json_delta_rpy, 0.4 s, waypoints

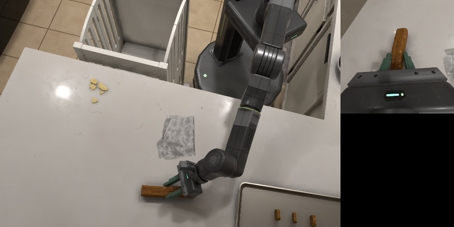R 507 -788 30, -11 -77 -63, -93 31 -22, 34. Camera 662 -863 1212, -32 17 -93, 50 87 -1

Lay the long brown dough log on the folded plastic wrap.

{"arm": {"position": {"x": -1.5, "y": 1.4, "z": 17.8}, "rotation": {"roll": 0.0, "pitch": 0.0, "yaw": 0.1}, "grip": 0.28}}
